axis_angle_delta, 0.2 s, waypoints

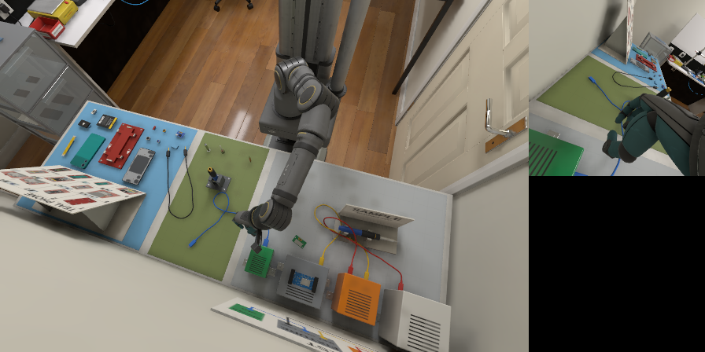R 596 5 115, 25 7 -97, -26 -96 -13, 8, tips 14 25 91, 15 54 91, 6 37 62. Base. Camera 696 152 900, -34 -17 -92, -30 95 -7

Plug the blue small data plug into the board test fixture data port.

position: 1.7 -7.4 0.4; rotation: -0.59 -0.75 -0.30 8.3; gripper: 0.8; thumb: 0.0 0.0 -0.1; index: 0.0 0.0 0.0; middle: 0.0 0.0 0.0
